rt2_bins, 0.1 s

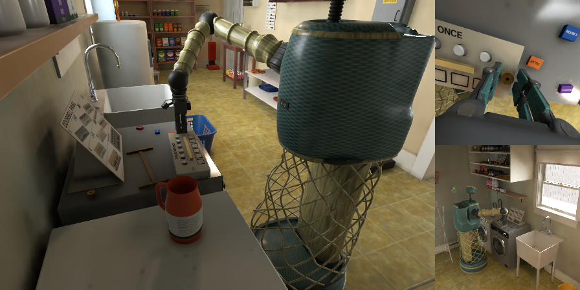R 552 -308 61, 0 -1 -100, -6 -100 1, 33. Base. Camera 718 813 573, -26 -84 -47, -96 29 1

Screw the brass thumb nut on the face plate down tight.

0 128 128 128 128 128 129 217 128 128 128
